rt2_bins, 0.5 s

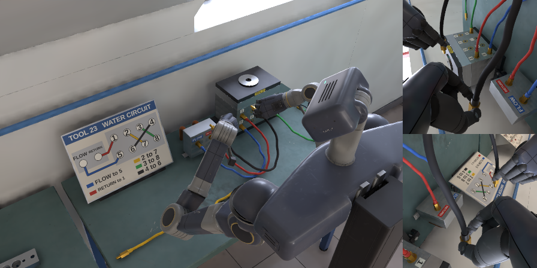R 547 -229 255, 81 -7 -58, 0 99 -12, 3, tips 16 35 124, 16 61 126, 7 45 63, -10 43 56, -22 42 51. L 547 -29 255, 81 7 -58, 0 99 12, 4, tips 16 -34 124, 17 -60 126, 6 -45 62, -10 -43 56, -22 -42 50. Base. Camera -323 651 1220, 61 -43 -67, -57 -82 0

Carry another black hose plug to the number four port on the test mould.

0 128 127 128 128 128 128 255 128 128 128 128 128 128 128 128 128 128 128 128 128 128 128 128 127 128 128 128 128 255 128 128 128 128 128 128 128 128 128 128 128 128 128 128 128 125 12 128
